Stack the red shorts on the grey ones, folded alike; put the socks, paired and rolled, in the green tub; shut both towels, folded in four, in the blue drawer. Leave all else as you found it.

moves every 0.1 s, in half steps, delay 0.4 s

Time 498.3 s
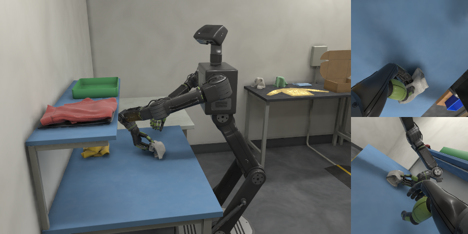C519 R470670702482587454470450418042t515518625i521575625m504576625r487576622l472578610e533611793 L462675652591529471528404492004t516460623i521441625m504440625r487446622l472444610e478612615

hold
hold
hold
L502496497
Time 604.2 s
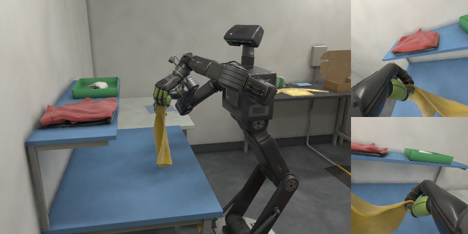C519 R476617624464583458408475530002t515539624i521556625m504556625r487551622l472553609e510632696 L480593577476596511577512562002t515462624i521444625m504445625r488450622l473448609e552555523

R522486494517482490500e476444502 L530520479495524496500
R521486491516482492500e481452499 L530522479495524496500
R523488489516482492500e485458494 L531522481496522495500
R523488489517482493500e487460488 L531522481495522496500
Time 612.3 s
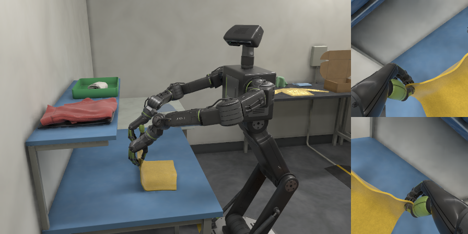C519 R447654612502599490402500480002t515539624i521556625m504556625r487551622l472553609e498609696 L456654554499599510600500510002t515462624i521444625m504445625r488450622l473448609e548586519

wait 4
R523498509500504507500 L514498508497502508500
R544498517501508516500 L527498514494504515500
R553498519502508518500 L534498517494504518500
R553498516502508518500 L534498517496504516500
R549500513503510517500 L534500515496504516500e526510484
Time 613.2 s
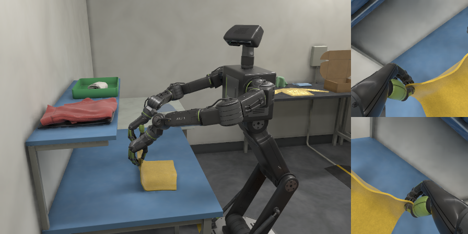C519 R447654612502599490402500480002t515539624i521556625m504556625r487551622l472553609e498609696 L456654555499599510600500510002t515462624i521444625m504445625r488450622l473448609e548586519

R545502513503510517500 L533500512494504518500
R545502510502508518500 L536502509496504519500
R544504507500506520500 L539504508497504518500
R545512506500502520500e508518499 L540512506499502519500
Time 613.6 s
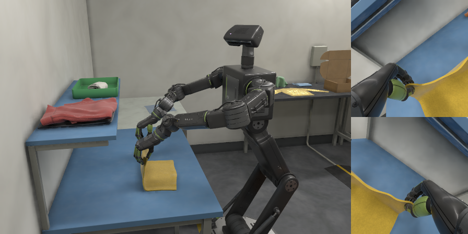C519 R457654615488599491402487486002t515539624i521556625m504556625r487551622l472553609e499613701 L462654557487599507599512506002t515462624i521444625m504445625r488450622l473448609e554588515

R545520506499500522500e510520497 L542520503499500522500
R544528504498500520500e512526497 L543528502499500522500
R540532502498500520500 L542532503499500522500
R538534502498500520500 L539534504499500522500
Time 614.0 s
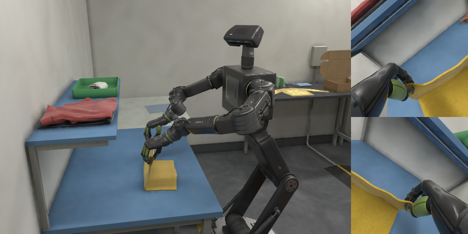C519 R466655617474596493404473492002t515539624i521556625m504556625r487551622l472553609e501617701 L469654559474596504596526503002t515462624i521444625m504445625r488450622l473448609e562592510

R538532502499500519500 L535534503498500520500
R535530503499500519500 L532534503498500520500
R531532505499500519500 L532536503499500519500
R529534504499500519500 L529538501499500519500
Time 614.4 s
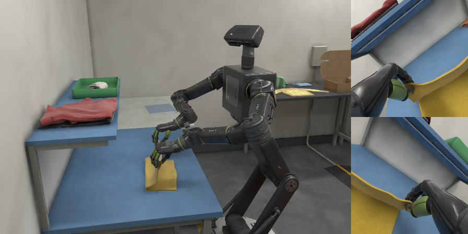C519 R473659618461592492409460493002t515539624i521556625m504556625r487551622l472553609e504623701 L476659559461592504592539503002t515462624i521444625m504445625r488450622l473448609e572601508

R526536504499500519500e515522486 L525540503499500519500
R522538504499500514500 L521542505499500514500
R516538502500500510500 L515538503499500512500e500524510
R510524503 L508522503
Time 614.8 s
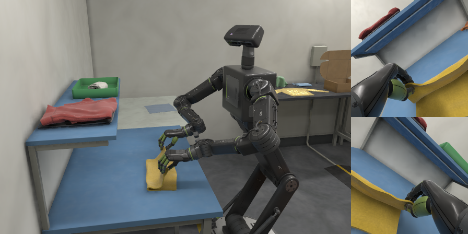C519 R481667618446584490416445493002t515539624i521556625m504556625r487551622l472553609e508630699 L484668560446584503584554502002t515462624i521444625m504445625r488450622l473448609e580610508

L503506502
hold
hold
R500498503499500502500
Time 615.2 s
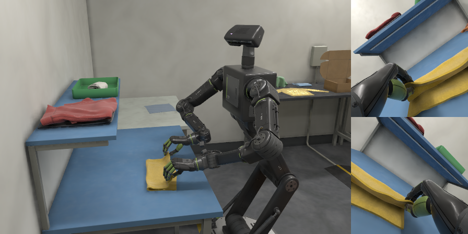C519 R485674618438578490423437494002t515539624i521556625m504556625r487551622l472553609e512635696 L488676560437578503578563502002t515462624i521444625m504445625r488450622l473448609e582616510

R500500503498500506500 L497498500500500507500
R502502504499500512500 L494500501501500513500
R504504505499500514500 L496504502499500514500
R505506504499498514500e513516499 L499506502498500513500
R505508504498500513500 L500508500498500513500
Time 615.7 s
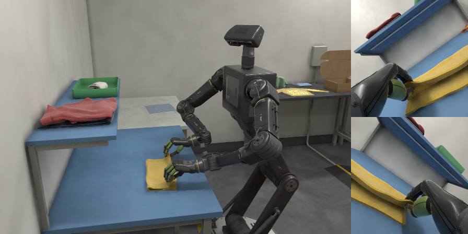C519 R486676618436576490424436494002t515539624i521556625m504556625r487551622l472553609e512636696 L489678560436577503577564502002t515462624i521444625m504445625r488450622l473448609e582617511

R506510505498500513500e520520500 L503508502499500514500
R508512503499500514500e523522499 L505512504499500514500
R508514503498500513500e521520498 L508516503501500513500
Re513512499
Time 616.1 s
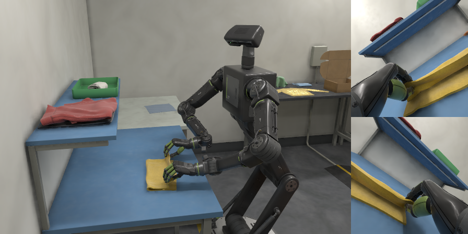C519 R486677619430571489429430494002t515539624i521556625m504556625r487551622l472553609e514638695 L487678560430571503571570502002t515461624i521444625m504445625r488450622l473448609e582620512

R503502502500500503500
hold
L500498503
hold
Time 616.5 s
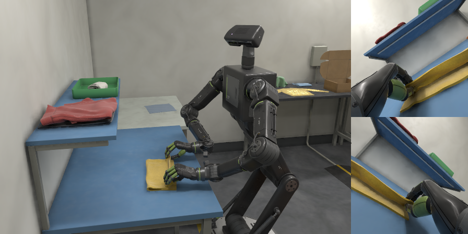C519 R487680619423562489438422495002t515539624i521556625m504556625r487551622l472553609e519642695 L488681560422562503562578502002t515461624i521444625m504445625r488450622l473448609e582625515

hold
hold
R502496501500500497500 L509496501
R503496502e506504509 L515496503500500497500
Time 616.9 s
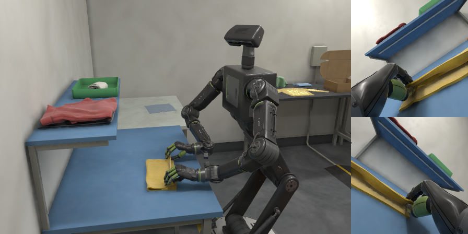C519 R487681619422561489439421495002t515539624i521556625m504556625r487551622l472553609e519643695 L488682560421562503562579502002t515461624i521444625m504445625r488450622l473448609e582625515

R503496502501500496500e511508513 L518496503499500494500
R505498504501500496500e511508513 L518496503
R500494503500500497500t500499500i500501500m500501500r500502500l500502500 L508494503500500497500t500501500i501500500m500499500r499498500l499497501
R497494500500500497500t500496500i500504500m500504500r500507500l499506500 L499492502500500497500t500504500i500496500m500495500r499492500l500493500
R494492501500500497500t500493500i500507500m500507500r500511500l500511500 L494492501500500497500t500507500i500494500m500493500r500486501l500489500
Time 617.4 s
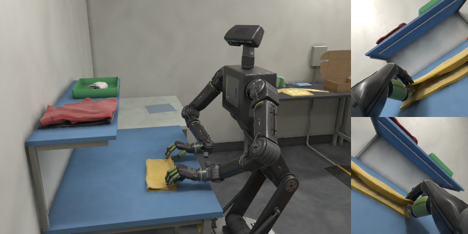C519 R487680619423563489437422495002t515539624i521556625m504556625r487551622l472553609e520643695 L490682560422563503563578502002t515462624i521444625m504445625r488450622l473448609e583624514

R496492502500500497500i500505500m500505500 L496492502500500497500i500494500r500492499
R496492502500500497500t500492500i500507500m500507500r500510500l500509500 L496492502501500496500t500507500i500493500m500493500r500491500l499490500
R499492502500500497500l501507500 L499492502t500506500i500494500m500494500r500494499l500492500
R509494501501500496500t500495500i500505500m500505500r500505500l501506500 L510494503500500497500r500493500
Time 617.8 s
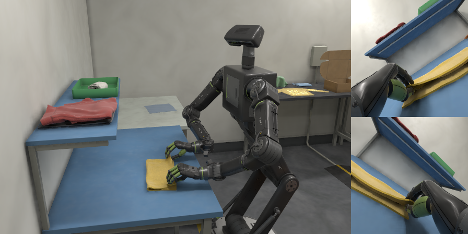C519 R487680619425565489435424495006t515537624i521558625m504558625r487555622l472556609e521644697 L491681560424565503565576502006t515464624i521442625m504442625r487446622l472444609e584623513

R520496502501500496500t501496500i500504500m500504500r500504500l501505500 L522494504501500496500t500505500i500496500m500496500r500495500l501495500
R526496504501500496500 L526496504501500496500l500497500
R528496503501500496500t500497500i500502500m500502500r500503500l500503500e515512506 L526496504499500494500m500498500r500498500
R529496504500500493500t500498500e525520510 L528496503499500494500l500499500
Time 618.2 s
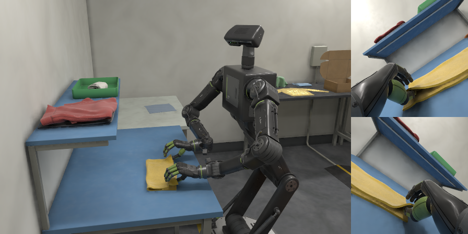C519 R486678619427567489433426495022t514529624i521565625m504565625r487566622l472567609e520643698 L490680560426567503567574502022t515472624i521434625m504434625r487435621l472432609e583622513

R529494504500500493500i500501500m500501500e529520511 L529494504500500493500i500499500m500499500r500499500l500499500
R532494503500500493500t500499500i500501500e524516508 L532494503500500490500
R532492503500500490500t500498500i500502500m500502500r500502500l500502500e524516508 L530490502500500490500t500502500i500498500m500498500r500498500l500498500
R526474502501500488500e523514509 L525474503501500488500
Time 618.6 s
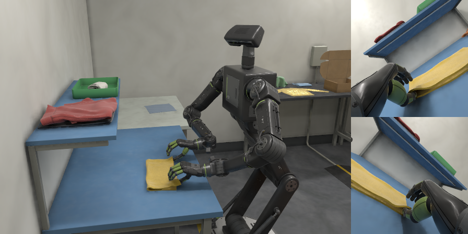C519 R492678619429570489430429494029t515525624i521569625m504569625r487570622l473572609e522645698 L496679561428570503570571502029t515475624i521431625m504431625r487431622l472429609e586620511

R519454501501500486500t500497500i500503500m500503500r500502500l500503500e520512510 L519454504501500486500t500503500i500497500m500497500r500497500l500497500
R518446503501500486500i500502500e519512504 L516444504499502484500
R516450502501500486500r500501500l500501500e518512498 L516448504501502486500
R509468501e512508497 L510466503501500491500
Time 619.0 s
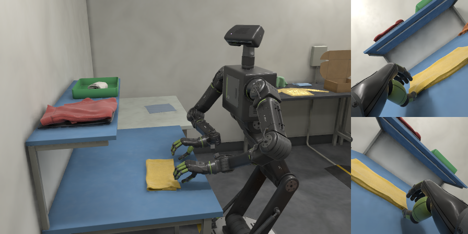C519 R499677619435575490425434494032t515523624i521570625m504570625r487571622l473573609e528649700 L503678561434575503575566502031t514476624i521430625m504430625r487429622l472427609e590616509

R503488502500500497500 L503488502500500497500
hold
R500498503
hold
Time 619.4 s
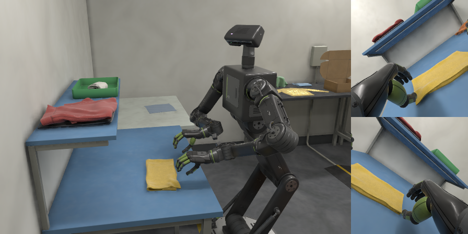C519 R502666619443582490418443494036t515521624i521572625m504573625r487573622l473575609e532651701 L506668561442581504582558502036t514478624i521427625m504427625r487427622l472425609e594607506

B505494497
B512483491
B520470484
B527461479
